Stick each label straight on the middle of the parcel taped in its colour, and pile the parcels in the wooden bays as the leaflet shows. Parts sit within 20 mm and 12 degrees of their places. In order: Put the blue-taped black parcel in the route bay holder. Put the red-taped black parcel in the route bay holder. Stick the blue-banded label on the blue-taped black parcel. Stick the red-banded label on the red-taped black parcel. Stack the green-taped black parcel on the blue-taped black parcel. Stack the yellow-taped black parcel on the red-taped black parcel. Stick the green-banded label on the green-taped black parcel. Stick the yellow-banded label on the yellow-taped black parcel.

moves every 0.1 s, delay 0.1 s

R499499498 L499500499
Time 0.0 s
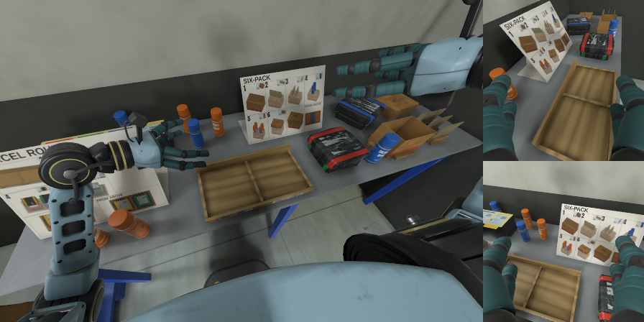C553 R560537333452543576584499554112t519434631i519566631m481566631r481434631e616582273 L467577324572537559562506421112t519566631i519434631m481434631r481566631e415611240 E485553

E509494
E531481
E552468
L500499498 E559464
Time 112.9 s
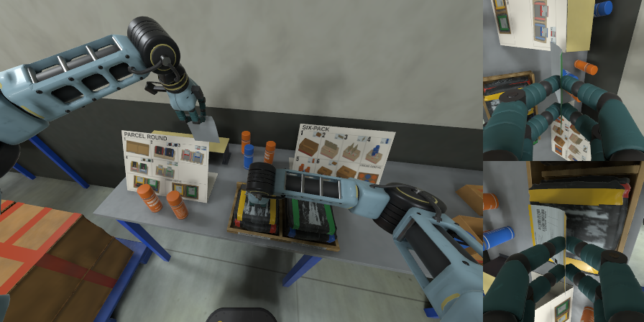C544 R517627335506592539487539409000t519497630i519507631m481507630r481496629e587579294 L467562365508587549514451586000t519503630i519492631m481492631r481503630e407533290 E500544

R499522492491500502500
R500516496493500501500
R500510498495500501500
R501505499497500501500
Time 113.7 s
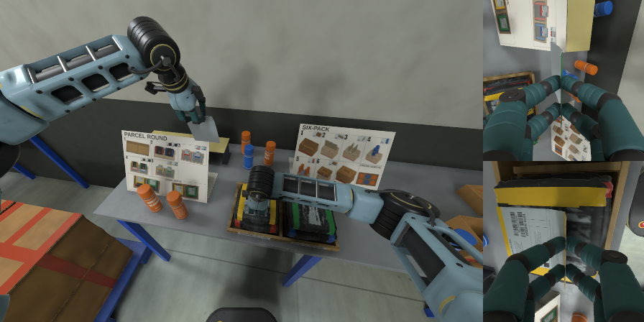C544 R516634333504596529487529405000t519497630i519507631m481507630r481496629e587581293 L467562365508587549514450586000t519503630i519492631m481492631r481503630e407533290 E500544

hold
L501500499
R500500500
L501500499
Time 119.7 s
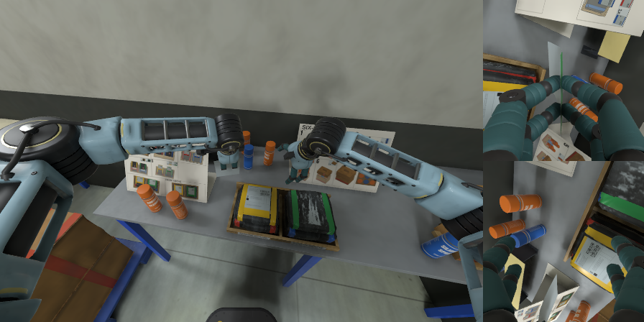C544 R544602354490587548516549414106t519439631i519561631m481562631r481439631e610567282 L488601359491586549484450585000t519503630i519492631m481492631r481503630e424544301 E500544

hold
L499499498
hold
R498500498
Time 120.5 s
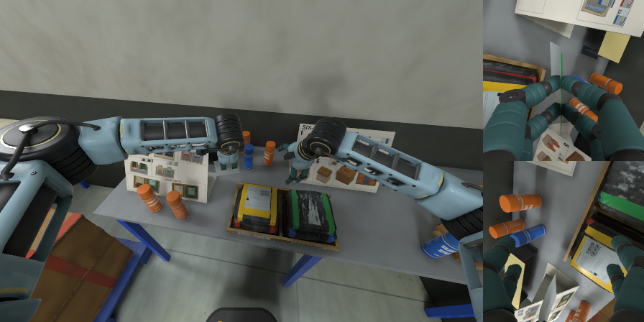C544 R544602354490587548516549414106t519439631i519561631m481562631r481439631e610567282 L488601359491586549484450585000t519503630i519492631m481492631r481503630e424544300 E500544

R499499499 B500493491
B500482475
L503499499500499500500 B499469458
B498459445
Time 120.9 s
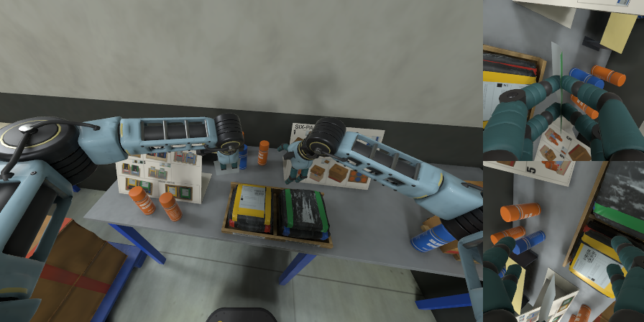C544 R545602354491587548516549414106t519439631i519561631m481562631r481439631e613567282 L490601359491587549483450585000t519503630i519492631m481492631r481503630e428544300 E500544

B498453437
B498451433
B497453436
B497459444
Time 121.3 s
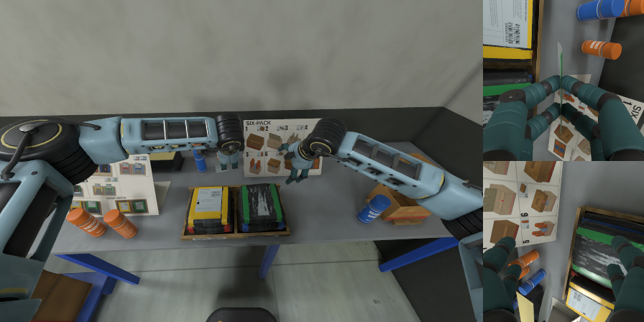C544 R543603353490587548516549414106t519439631i519561631m481562631r481439631e608567281 L488601358490587549483450585000t519503630i519492631m481492631r481503630e422544300 E500544

B499468457
B500480473
hold
hold
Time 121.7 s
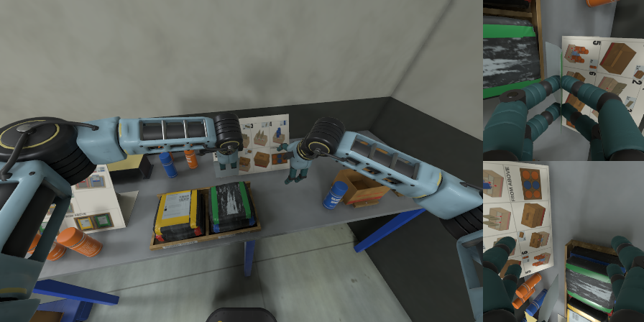C544 R542602354490587548516549414106t519439631i519561631m481562631r481439631e606567283 L487601359490586549483450585000t519503630i519492631m481492631r481503630e421544300 E500544

hold
hold
hold
hold
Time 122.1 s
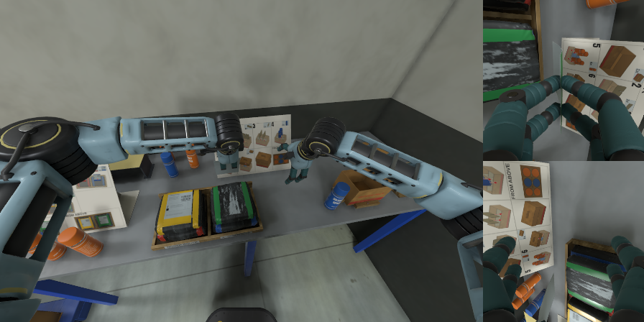C544 R544602354490587548516549414106t519439631i519561631m481562631r481439631e610567282 L489601359491587549483450585000t519503630i519492631m481492631r481503630e425544301 E500544

hold
hold
hold
hold
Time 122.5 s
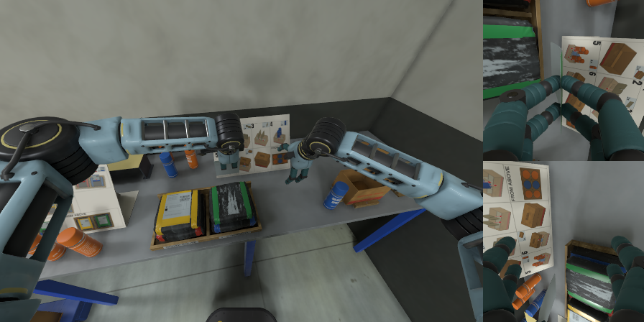C544 R544602354490587548516549414106t519439631i519561631m481562631r481439631e609567282 L488601359490587549483450585000t519503630i519492631m481492631r481503630e424544300 E500544

hold
hold
L500504498t500488494i500519489m500516493r500483490
L499510496
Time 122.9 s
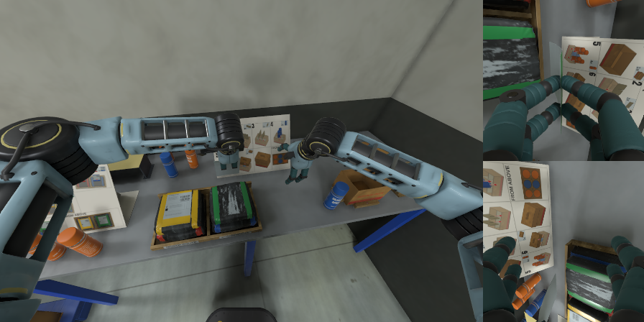C544 R544602354490587548516549414106t519439631i519561631m481562631r481439631e609567282 L488602359490586549483450585000t519503630i519492631m481492631r481503630e424544301 E500544

L499518491
L500523487500501500500
L502526480
L503525474499501500500
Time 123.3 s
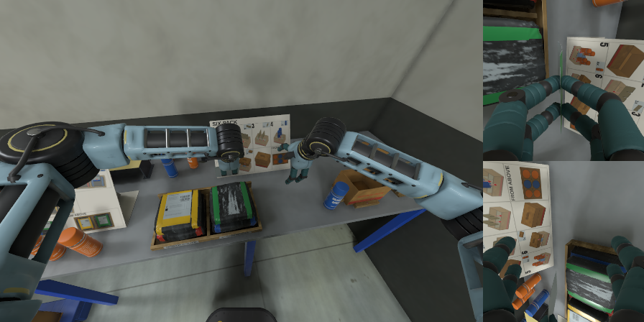C544 R544602354490587548516549414106t519439631i519561631m481562631r481439631e610567282 L489609355491586549484450585000t519503630i519492631m481492631r481503630e424547301 E500544

L505523469498500500500
L506520467497500500500
L505521468496500500500
L505523470495500499500
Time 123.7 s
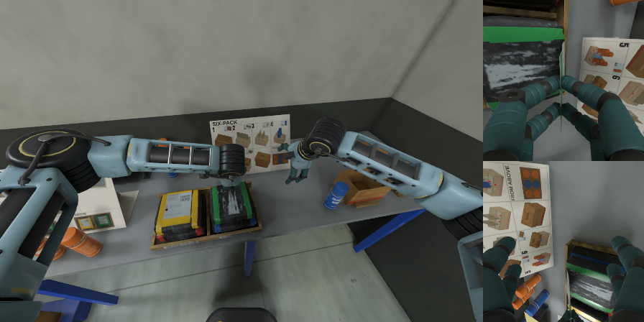C544 R544602354490587548516549414106t519439631i519561631m481562631r481439631e609567282 L491617345491588547484452586000t519503630i519492631m481492631r481503630e423550301 E500544

L504525474493500499500
L503526478492500498500
L502526483491500498500
L501525487491500498500e501512500
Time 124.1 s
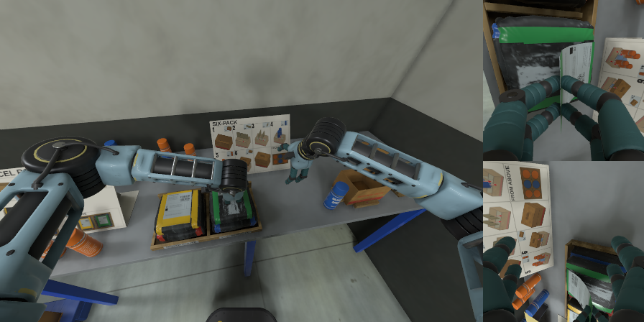C544 R544602354490587548516549414106t519439631i519561631m481562631r481439631e609567282 L492626337492592539483460590000t519503630i519492631m481492631r481503630e424555301 E500544

L501522491492500498500e502510500
L500518494493500498500e501507500
L500513496494500499500
L500508498496500499500
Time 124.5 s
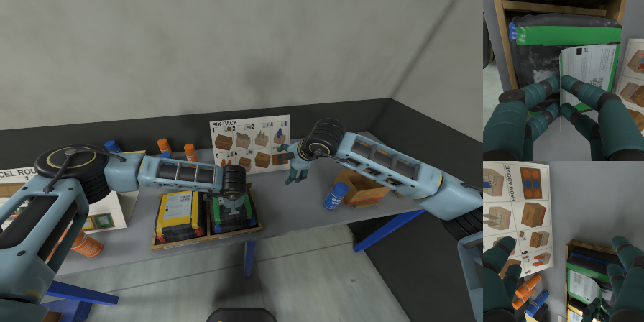C544 R544602354490587548516549414106t519439631i519561631m481562631r481439631e609567282 L493633334494595531482469593000t519503630i519492631m481492631r481503630e425558301 E500544

hold
hold
hold
hold
